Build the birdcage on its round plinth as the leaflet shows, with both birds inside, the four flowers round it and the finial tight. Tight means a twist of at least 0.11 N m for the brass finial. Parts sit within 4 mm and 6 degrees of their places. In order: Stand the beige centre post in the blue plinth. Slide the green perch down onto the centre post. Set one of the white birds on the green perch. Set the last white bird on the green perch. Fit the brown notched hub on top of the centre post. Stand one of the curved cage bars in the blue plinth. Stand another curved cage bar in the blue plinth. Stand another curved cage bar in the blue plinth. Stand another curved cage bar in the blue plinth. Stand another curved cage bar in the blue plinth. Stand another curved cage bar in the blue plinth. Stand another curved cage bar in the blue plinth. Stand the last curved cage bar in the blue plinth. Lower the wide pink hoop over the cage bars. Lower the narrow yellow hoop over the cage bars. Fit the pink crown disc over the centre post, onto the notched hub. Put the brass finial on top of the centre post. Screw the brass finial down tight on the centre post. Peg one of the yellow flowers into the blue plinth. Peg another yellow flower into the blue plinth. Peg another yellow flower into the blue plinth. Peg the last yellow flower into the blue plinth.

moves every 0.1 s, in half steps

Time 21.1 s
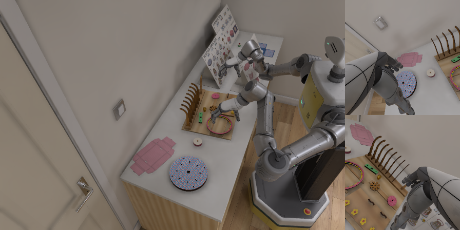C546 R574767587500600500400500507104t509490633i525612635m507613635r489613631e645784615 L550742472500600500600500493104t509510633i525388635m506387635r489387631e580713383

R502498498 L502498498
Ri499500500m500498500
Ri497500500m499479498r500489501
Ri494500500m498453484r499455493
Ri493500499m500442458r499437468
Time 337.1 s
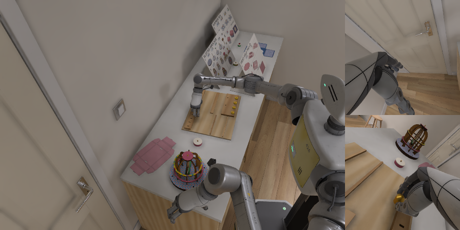C546 R518811548500600500468500405018t516532634i526567635m507566635r489546560e601745539 L498722345500600500597500523104t509510633i525388635m506387635r489387631e554693269

R502474496t501516495m500495498
R501458488500494500500t501516495
R498446474500486500500t501516495
R492440452500478500500t501516495
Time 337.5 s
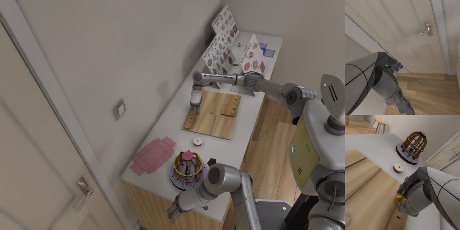C546 R518802545500600500475500403018t516532634i526567635m507566635r489547560e602743541 L498722346500600500597500523104t509510633i525388635m506387635r489387631e554693269

R488442429500470500500t501516495
R487448411500468500500t501516495
R484458401498468500500t501516495
R484464399498466500500t501516495e457498483
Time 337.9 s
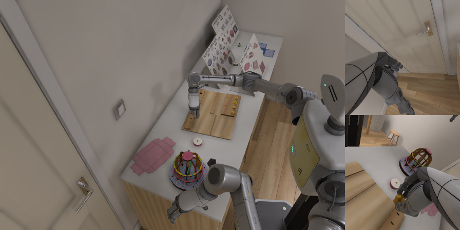C546 R514793528499600500496500400018t516532634i526567635m507566635r489547560e597742540 L498722345500600500597500523104t509510633i525388635m506387635r489387631e554693269

R484466399498466498500t500516495
R484466399498466498500t500516495
R484468397498468500500t500516495
R484466399500468500500t500516495
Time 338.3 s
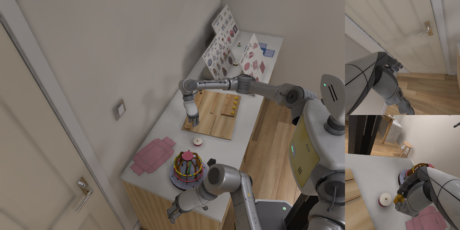C546 R510785503500600500525500403018t516532634i526567635m507566635r489547560e587742535 L498722345500600500597500523104t509510633i525388635m506387635r489387631e554693269

R484466399500466500500t500516495e436480473
R484468399498468500500t500516495e432470473
R484468401498468500500t500516495e431468468
R484466401498468500500t500516495e428470460
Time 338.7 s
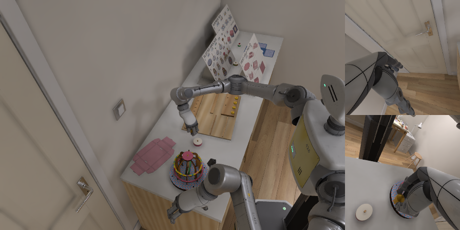C546 R506779484500600500546500411018t516532634i526567635m507566635r489547560e574736529 L498722345500600500597500523104t509510633i525388635m506387635r489387631e554693269

R484466401498468500500t500516495e426466454
R484468401500468500500t500516495e426458450
R484468401500468500500t500516495e425458442
R486470407498470500500t500516495e431462439
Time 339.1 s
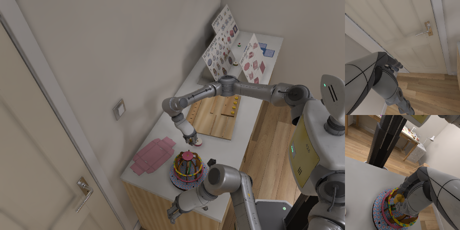C546 R502772459501600500569500428018t516532634i526567635m507566635r489547560e558728519 L498723345500600500597500523104t509510633i525388635m506387635r489387631e554693269

R487472415498472500500t500516495e439464439
R488478429498478500500t500516495e449474442
R493484442500486500500t500516495
R496492456500494500500t500516495
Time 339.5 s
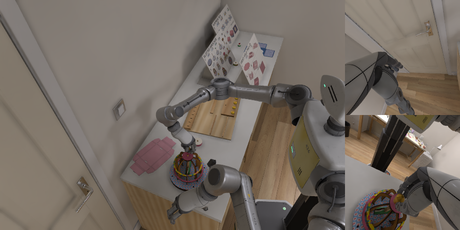C546 R499768444501600500579499438018t516532634i526567635m507566635r489547560e547722507 L498723345500600500597500523104t509510633i525388635m506387635r489387631e554693269

R498498470t500516495
R499502484t499516495
Rt499516495
Rt499516495
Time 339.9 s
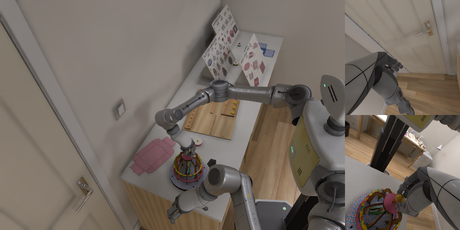C546 R498768441501600500579499439018t516532634i526567635m507566635r489547560e545723504 L498722345500600500597500523104t509510633i525388635m506387635r489387631e554693269

Rt499516495m500496498
Rt499516495
Rt499516496
Rt499516496
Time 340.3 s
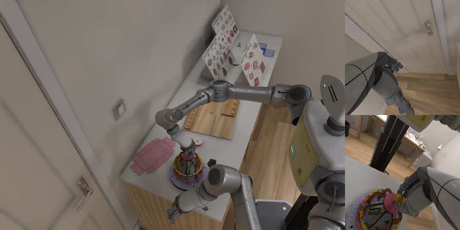C546 R498768441501600500579499438018t516532634i526567635m507566634r489547560e545723504 L498722345500600500597500523104t509510633i525388635m506387635r489387631e554693269

R504500504t499516496
Rt499516495
Rt499516495
Rt499516495m500496499
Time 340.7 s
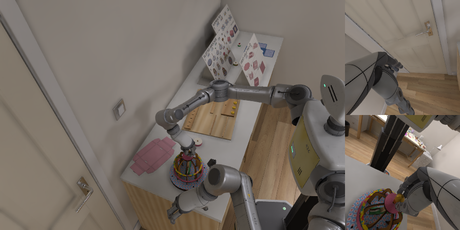C546 R499769441501600500579499438018t516532634i526567635m507566634r489547560e546723504 L498722345500600500597500523104t509510633i525388635m506387635r489387631e554693269

Rt499516495
Rt499516495
Rt499515495
R502498502500498502500t499515495
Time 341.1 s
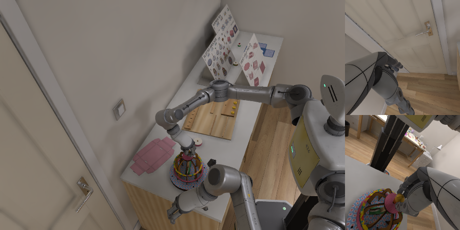C546 R499769441501600500579499439018t516532634i526567635m507566635r489547560e546723504 L498722345500600500597500523104t509510633i525388635m506387635r489387631e554693269

Rt499515495
R504500500t499515495
R504502500t499515495
R502504502t498515495
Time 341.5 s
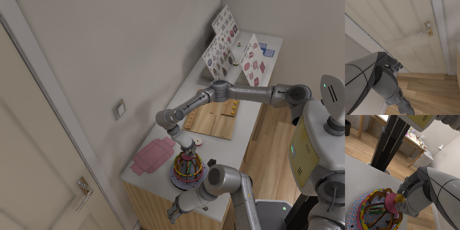C546 R499769441500600500579500439018t516532634i526567635m507566635r489547560e546723504 L498722345500600500597500523104t509510633i525388635m506387635r489387631e554693269

R502504502t498515495
R502504500t498515496
Rt498515496
Rt498515496
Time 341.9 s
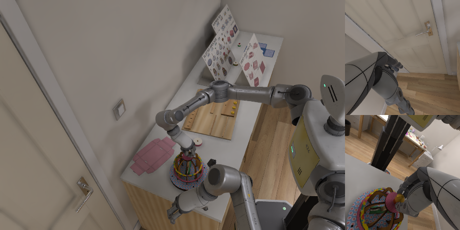C546 R498770441500600500579500439018t516532634i526567635m507566635r489547560e546724504 L498722345500600500597500523104t509510633i525388635m506387635r489387631e554693269

R504498502t498516496
Rt498516495
Rt498516495
R502502500t498515495i499489496
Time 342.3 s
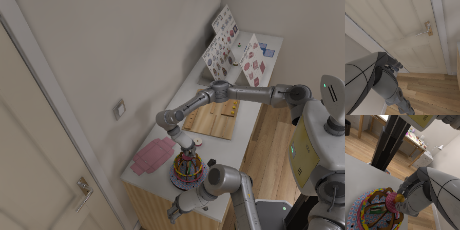C546 R499770441500600500579500439018t516532634i526567635m507566635r489547560e546724504 L498722345500600500597500523104t509510633i525388635m506387635r489387631e554693269

R502506502t498515495
Rt498515495
R504496504500508500500t498516496
R504496504500546502500t498516496
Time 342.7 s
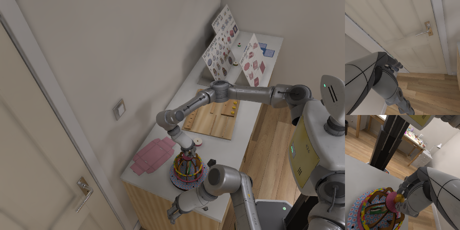C546 R499771441500600500578500437018t516532634i527566635m507566635r489547560e546724505 L498722345500600500597500523104t509510633i525388635m506387635r489387631e554693269

R502498502500588502500t498516496
R504498504500606500500t498516496i497490497
R504498506498610500500t498516495
R502498502498610502500t498516495
